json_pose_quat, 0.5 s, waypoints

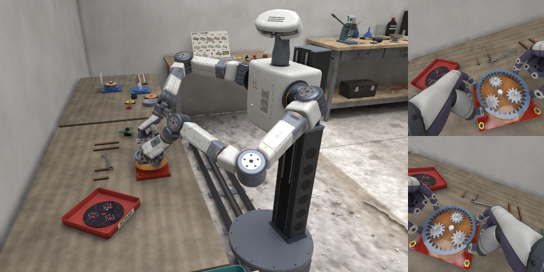R 580 -178 77, 5 35 -93, 97 -23 -4, 28, tips 13 15 125, 19 80 126, 6 34 76, -9 33 67, -19 34 60. L 598 -50 77, -6 -36 -93, -100 4 5, 27, tips 13 -16 125, 19 -80 126, 6 -34 76, -9 -33 67, -20 -35 60. Base. Camera 835 1022 705, -36 -83 -44, -92 40 -1
{"right": {"position": [0.580, -0.178, 0.077], "rotation": [0.128, -0.775, -0.605, -0.129], "gripper": 0.028, "thumb": [0.013, 0.015, 0.125], "index": [0.019, 0.080, 0.126], "middle": [0.006, 0.034, 0.076], "ring": [-0.009, 0.033, 0.067], "little": [-0.019, 0.034, 0.060]}, "left": {"position": [0.598, -0.050, 0.077], "rotation": [0.148, 0.683, -0.707, 0.111], "gripper": 0.027, "thumb": [0.013, -0.016, 0.125], "index": [0.019, -0.080, 0.126], "middle": [0.006, -0.034, 0.076], "ring": [-0.009, -0.033, 0.067], "little": [-0.020, -0.035, 0.060]}, "base": [0.000, 0.000, 0.000]}

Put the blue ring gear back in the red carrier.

{"right": {"position": [0.578, -0.168, 0.072], "rotation": [0.137, -0.771, -0.608, -0.131], "gripper": 0.013, "thumb": [0.025, 0.021, 0.125], "index": [0.021, 0.072, 0.125]}, "left": {"position": [0.592, -0.060, 0.072], "rotation": [0.155, 0.679, -0.709, 0.114], "gripper": 0.011, "thumb": [0.025, -0.023, 0.123], "index": [0.022, -0.073, 0.125], "ring": [-0.010, -0.033, 0.067], "little": [-0.019, -0.035, 0.061]}}
